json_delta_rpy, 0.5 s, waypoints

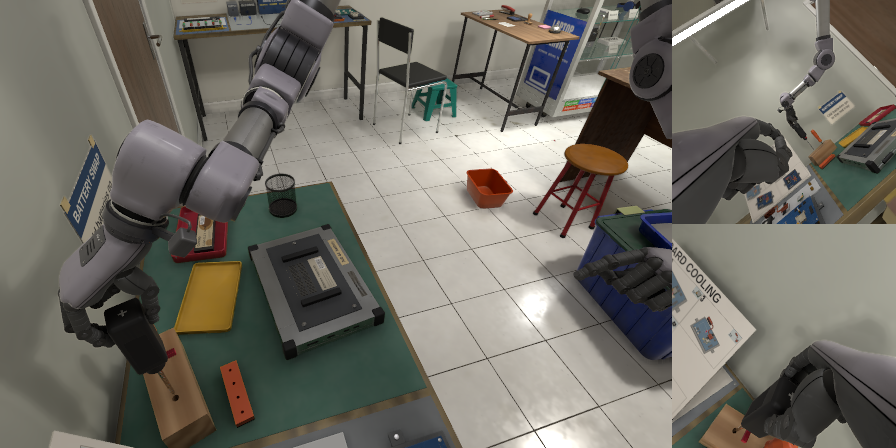R 530 -627 281, 2 0 -100, 44 -90 1, 35, tips 16 18 124, 22 68 126, 5 68 125, -12 43 56, -28 40 50. L 533 37 243, 0 -68 -73, 0 73 -68, 0, tips 33 -78 95, 26 -110 121, 5 -40 64, -11 -38 59, -27 -36 55. Base. Camera 827 -393 688, -75 9 -66, 12 99 0

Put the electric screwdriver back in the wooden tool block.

{"right": {"position": {"x": 1.8, "y": 1.5, "z": -29.0}, "rotation": {"roll": -0.3, "pitch": 0.1, "yaw": 0.5}, "grip": 0.21, "thumb": {"thumb_x": 3.5, "thumb_y": 43.1, "thumb_z": -16.8}, "index": {"index_x": -2.0, "index_y": -23.0, "index_z": -8.1}, "middle": {"middle_x": 0.0, "middle_y": -21.5, "middle_z": -10.0}, "ring": {"ring_x": 0.1, "ring_y": -0.4, "ring_z": 0.0}, "little": {"little_x": 0.3, "little_y": -0.4, "little_z": 0.4}}, "left": {"position": {"x": 0.0, "y": -0.7, "z": 0.1}, "thumb": {"thumb_x": -0.1, "thumb_y": -0.1, "thumb_z": -0.1}, "index": {"index_x": 0.2, "index_y": -0.5, "index_z": 0.2}, "middle": {"middle_x": 0.0, "middle_y": 0.4, "middle_z": 0.5}, "ring": {"ring_x": 0.3, "ring_y": 0.4, "ring_z": 0.1}, "little": {"little_x": 0.0, "little_y": 0.0, "little_z": -0.1}}}
